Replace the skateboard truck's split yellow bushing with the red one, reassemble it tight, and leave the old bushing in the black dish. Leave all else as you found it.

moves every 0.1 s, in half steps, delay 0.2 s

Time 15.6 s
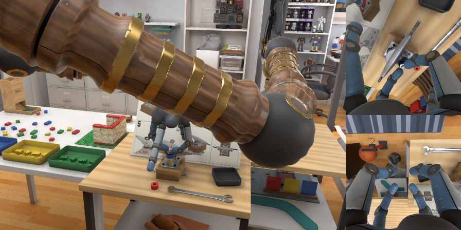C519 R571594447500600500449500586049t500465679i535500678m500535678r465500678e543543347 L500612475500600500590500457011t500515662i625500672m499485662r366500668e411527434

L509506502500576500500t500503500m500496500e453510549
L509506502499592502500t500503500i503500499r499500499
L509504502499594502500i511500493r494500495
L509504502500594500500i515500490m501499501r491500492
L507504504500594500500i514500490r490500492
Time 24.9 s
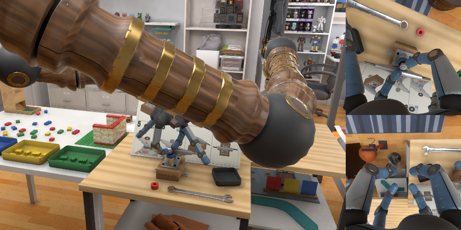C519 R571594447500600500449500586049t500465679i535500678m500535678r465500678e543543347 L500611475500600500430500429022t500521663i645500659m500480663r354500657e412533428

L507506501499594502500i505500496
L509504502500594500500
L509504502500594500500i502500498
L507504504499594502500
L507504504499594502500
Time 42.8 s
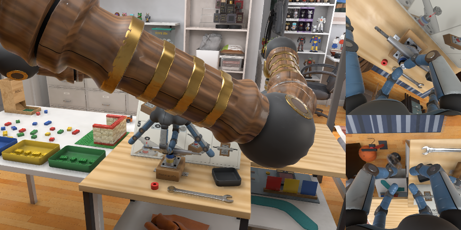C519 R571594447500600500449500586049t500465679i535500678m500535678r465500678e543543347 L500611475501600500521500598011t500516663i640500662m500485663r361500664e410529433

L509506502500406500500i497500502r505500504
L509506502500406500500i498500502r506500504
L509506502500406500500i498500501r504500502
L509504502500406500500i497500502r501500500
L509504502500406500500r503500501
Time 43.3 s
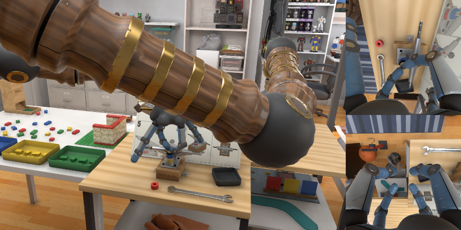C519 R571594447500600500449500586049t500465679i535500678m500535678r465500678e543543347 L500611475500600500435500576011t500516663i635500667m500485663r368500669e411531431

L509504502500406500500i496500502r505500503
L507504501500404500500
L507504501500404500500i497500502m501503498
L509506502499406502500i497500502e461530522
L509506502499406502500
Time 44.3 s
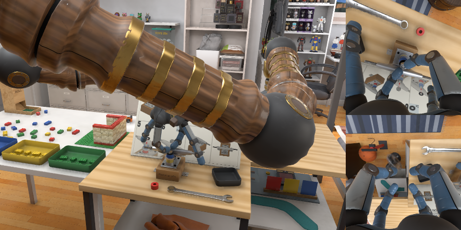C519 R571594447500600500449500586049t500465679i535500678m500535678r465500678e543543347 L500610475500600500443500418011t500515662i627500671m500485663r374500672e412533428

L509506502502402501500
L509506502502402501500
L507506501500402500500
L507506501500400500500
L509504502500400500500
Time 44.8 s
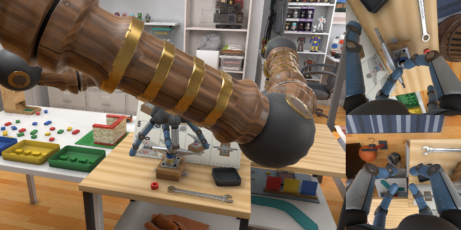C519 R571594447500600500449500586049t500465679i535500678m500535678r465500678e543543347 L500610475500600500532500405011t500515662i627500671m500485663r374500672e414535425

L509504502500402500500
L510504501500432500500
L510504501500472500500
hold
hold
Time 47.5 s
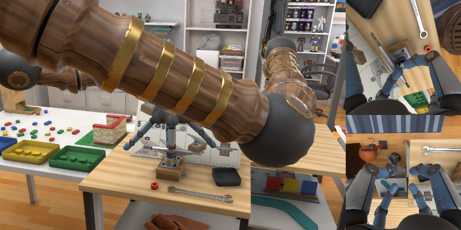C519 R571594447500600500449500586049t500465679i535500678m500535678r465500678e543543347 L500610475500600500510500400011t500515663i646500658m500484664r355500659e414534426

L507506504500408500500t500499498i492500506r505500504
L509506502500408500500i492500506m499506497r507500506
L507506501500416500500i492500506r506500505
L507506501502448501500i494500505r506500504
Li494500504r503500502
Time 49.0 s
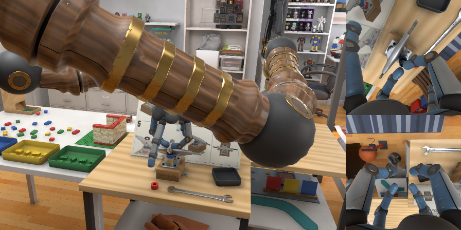C519 R571594447500600500449500586049t500465679i535500678m500535678r465500678e543543347 L500607475500600500590500456005t500512661i627500671m499488661r373500672e414536423

L458496485499554502500t500497502
L459502483499556502500t500497502i515500489m500502502
L462504483499558502500t500496501m500504501r494500495
L466504484499554502500t500498498i499500501m500503498r499500500
L481504492497532503500t500497497i495500505m500505496r506500505
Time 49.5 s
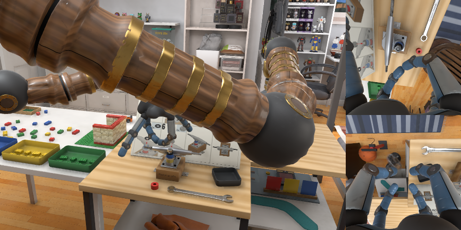C519 R571594447500600500449500586049t500465679i535500678m500535678r465500678e543543347 L489603472500600501564500423000t500509663i645500658m500490663r356500659e402551426

L497504497497510503500t500497498i494500505m500504497r507500506
L506504500499502502500i495500505r508500506
R503504500 Lr508500506
Li499500500r507500505
R503502497 L501500498500502500500t500498498i499500501
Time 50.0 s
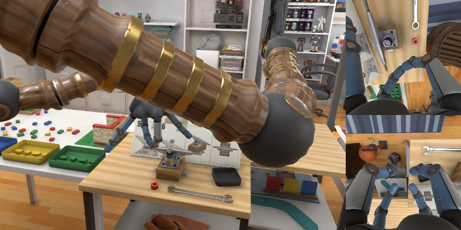C519 R571594447500600500449500586049t500465679i535500678m500535678r465500678e543543347 L484603470500600500542500409000t500507663i639500664m500492663r361500663e397555427

L512502502500518500500t500501498i501500500m500500498r499500500
L526504506500540500500t500508499i504500497m500493499r493500495
L533504507500556500500t500513500i506500494m500487500r489500491
L532504509500562500500t500512501i505500496m500487501r491500492
L529502509500562500500i505500496m500492501r490500491
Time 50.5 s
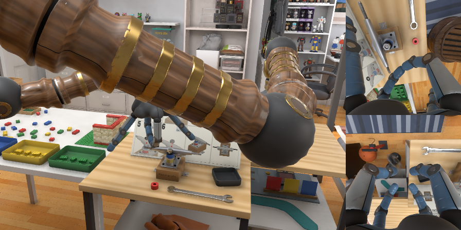C519 R571594447500600500449500586049t500465679i535500678m500535678r465500678e543543347 L486603471500600500527500404000t500510662i639500664m500490662r363500665e399553428

L528502508501562498500i505500496
L526504506501562498500i504500496r495500496
L525504508500562500500r496500496
L528506508500562500500i503500497r498500498
L530508507500562500500i503500497
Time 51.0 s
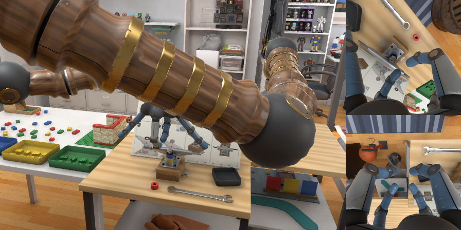C519 R571594447500600500449500586049t500465679i535500678m500535678r465500678e543543347 L493604473500600500468500405024t500522663i644500659m500478663r356500659e404544430

L529514509500562500500
L529522509500558500500
L522526508501538498500i503500497
L513526503501514498500
L509522502i503500497
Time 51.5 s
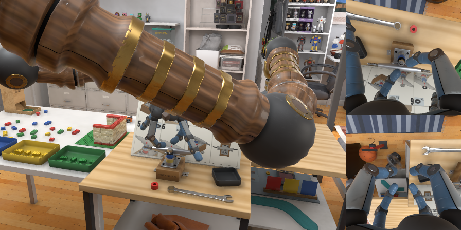C519 R571594447500600500449500586049t500465679i535500678m500535678r465500678e543543347 L499606475499600500421500439024t500522663i642500661m500478663r354500657e411534430

L509516502i503500497
L509510502500500500500i503500497
Li503500497
Li503500497
Li503500497
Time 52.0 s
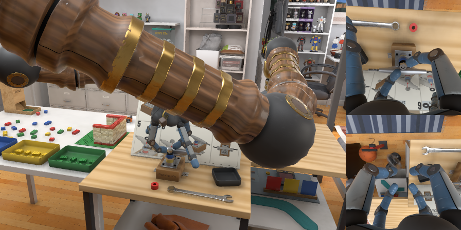C519 R571594447500600500449500586049t500465679i535500678m500535678r465500678e543543347 L500611475500600500417500444024t500522663i640500663m500478663r354500657e412533429

Lt500498500i508500493m500502500
Lt500495500m500505500
Lt500495500i508500493
Lt500495500m500505500
Lt500495500m500505500
Lt500495500m500505500
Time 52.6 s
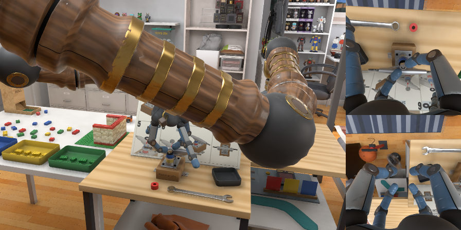C519 R571594447500600500449500586049t500465679i535500678m500535678r465500678e543543347 L500610475500600500417500444017t500518663i643500661m500482663r354500657e412533429

Lt500499499m500501499
Lt500498497i501500499m500504496r503500502
L509508502500498500500t500497497i497500503m500506495r507500506
L509506502500468500500i494500505r508500506
L507506504500432500500i493500505r508500506
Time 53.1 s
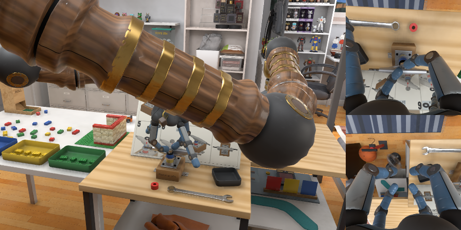C519 R571594447500600500449500586049t500465679i535500678m500535678r465500678e543543347 L500610475500600500417500444011t500514663i643500660m500484663r355500658e412533429

L507508504500414500500i494500505r508500506
L507508504500410500500i494500504r508500505e463536521
L509506502500408500500i493500504r508500505
L509506502500408500500i495500503r508500505
L509508502500410500500i494500503r506500504
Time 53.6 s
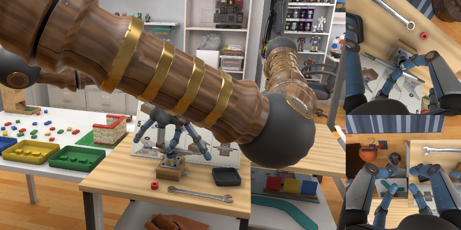C519 R571594447500600500449500586049t500465679i535500678m500535678r465500678e543543347 L500610475501600500463500407011t500514663i634500667m500484663r367500667e412534428

L507508504500410500500i493500504r506500504
L507506504500408500500
L509506502500408500500i495500503r504500502
L509508502500410500500
L509508502500414500500
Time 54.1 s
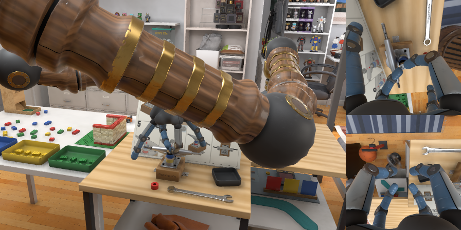C519 R571594447500600500449500586049t500465679i535500678m500535678r465500678e543543347 L500610475500600500548500412011t500515663i624500673m500485663r377500673e413535426

L507506504502442501500
L509506502502478501500
hold
hold
L507502501
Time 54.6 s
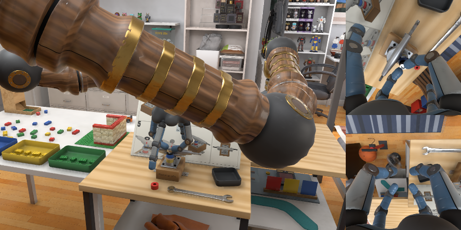C519 R571594447500600500449500586049t500465679i535500678m500535678r465500678e543543347 L500610476500600500590500456011t500515663i621500675m500485663r379500675e414535424

L507498501
L507490501
L504482501500502500500
R501502498 L493476496500516500500e444556529
L477476491499534502500
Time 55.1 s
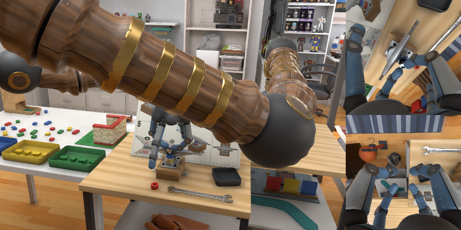C519 R572594447500600500449500586049t500465679i535500678m500535678r465500678e543543347 L500609475500600500590500456010t500515663i621500675m500485663r379500675e414536424

L465488486499546502500
L459498483499554502500t500496497m500504498
L459502483499556502500
L460502485499558502500
L462504486499558502500
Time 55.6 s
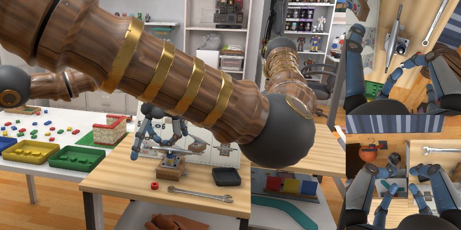C519 R571594447500600500449500586049t500465679i535500678m500535678r465500678e543543347 L492604473501600501571500429010t500515663i621500675m500485663r379500675e403548427

L465504486497556503500
L466504487499556504500
L466506487500558503500
L468508488499558502500e429536521
L466510487499556502500
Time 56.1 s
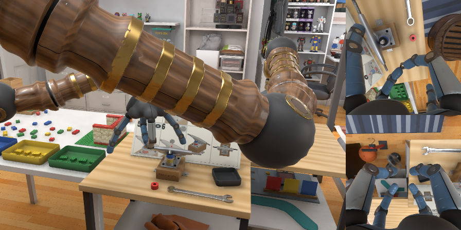C519 R571594447500600500449500586049t500465679i535500678m500535678r465500678e543543347 L480604469500600501524501403010t500514663i621500675m500484664r379500675e392558429

L468512488499556502500m500505496
L469520487499556502500
L475530489499556502500
L482542493499556502500
L493556496499554502500
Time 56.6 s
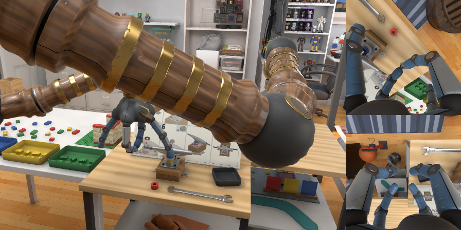C519 R571594447500600500449500586049t500465679i535500678m500535678r465500678e543543347 L470606466501600501470501405010t500514663i621500675m500484663r379500675e381564432

L498562499499548502500
L503564500499530502500
L504560498e459524499
L503554497
L501546498
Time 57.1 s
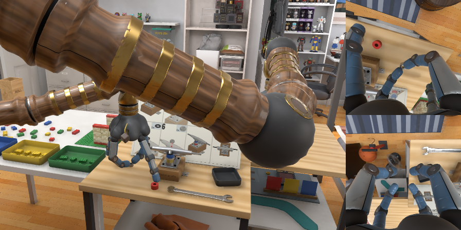C519 R571594447500600500449500586049t500465679i535500678m500535678r465500678e543543347 L468621465500600500431500428010t500514663i621500675m500484663r379500675e376567432

L503536500
L503528500
L503520500
L503516500
hold
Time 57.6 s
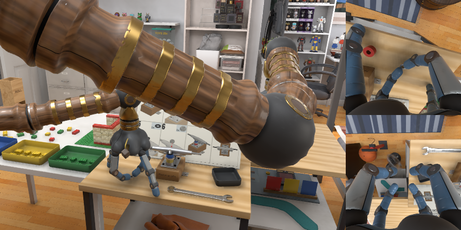C519 R571594447500600500449500586049t500465679i535500678m500535678r465500678e543544347 L468632465500600500431499428010t500514663i621500675m500484663r379500675e375569430

hold
hold
Lt500497498i504500498r496500498
hold
L501510498i504500498r496500498
Li504500498r496500498
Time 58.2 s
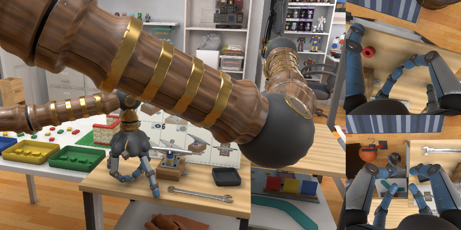C519 R571594447500600500449500586049t500465679i535500678m500535678r465500678e543544347 L468632465500600500431500428010t500514663i623500674m500484663r378500674e375569430

Lr496500498
hold
Li501499499r499499499
hold
hold
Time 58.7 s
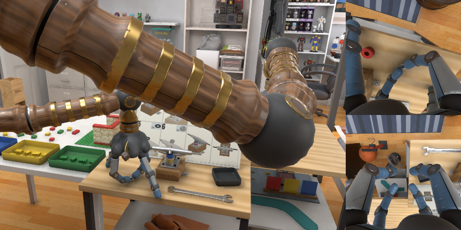C519 R571594447500600500449500586049t500465679i535500678m500535678r465500678e543544347 L468633465500600500431500428010t500514663i630500670m500484663r371500670e375569430

Lt500502500i501500499m500502500r499500499
Li501501499r499501499
Lt500502500
Lt500502500i501501499m500502500r499501499
Lt500502500i501500499m499502500r499500499
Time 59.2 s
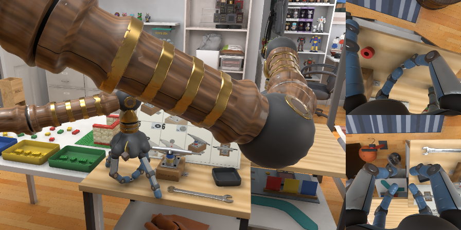C519 R571594447500600500449500586049t500465679i535500678m500535678r465500678e543544347 L468633465500600500431500428011t500516663i631500669m500486663r370500669e375569430

Lt500502500m500502500
Lt500502500i501499499m500502500r499499499
Lt500502500r498500499
Lt500502500i501500499m500502500r498500498
Lt500502500i501500499
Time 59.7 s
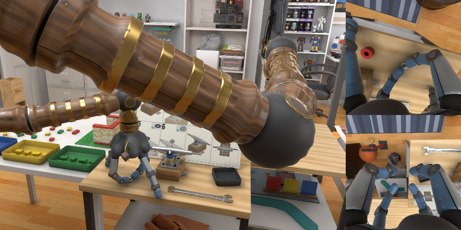C519 R571594447500600500449500586049t500465679i535500678m500535678r465500678e543544347 L468633465500600500431500428011t500519663i632500668m500489663r368500667e375569430

Lt500502500i501500499m500502500r499500499
Lt500503501i501500499r497500498
Lt500503501i501500499m500502500r497500498
Li502500499
L503504500i502500498m500502500r498500498
Lr498500498
Li501500499m500502500r498500498
Li503500498r497500498
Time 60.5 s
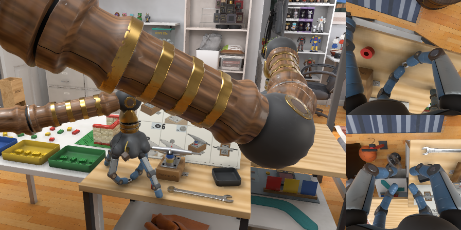C519 R571594447500600500449500586049t500465679i535500678m500535678r465500678e543544347 L468633465500600500431500428013t500524664i635500665m500492663r364500664e375569430

Li503500498m500502500r497500498
Lt500501500
Lt500502500i502500498m500498500
Lt500502500m500498500
Lt500502500m500497502
Lt500502500i502500498m500497502r499500499
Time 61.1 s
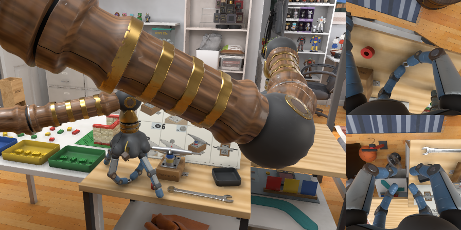C519 R571594447500600500449500586049t500465679i535500678m500535678r465500678e543544347 L468633465500600500431500428013t500526664i638500663m500493663r360500661e375569430

Lt500502500m500497502
Lt500502500m500497502
Lt500502500m500497502
Lt500502500m500496502
Lt500502500m500496502r501500500
Lm500496502
Lm500496502
hold
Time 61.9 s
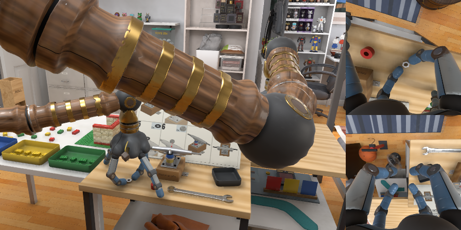C519 R571594447500600500449500586049t500465679i535500678m500535678r465500678e543544347 L468633465500600500431500428026t500531664i640500660m500485668r361500661e375569430

Lm500496502
L504498501
L504486501
L506468500m500496502
L506452500m500496502
L510444503500502500500m500496502
L518444507500504500500m500496502
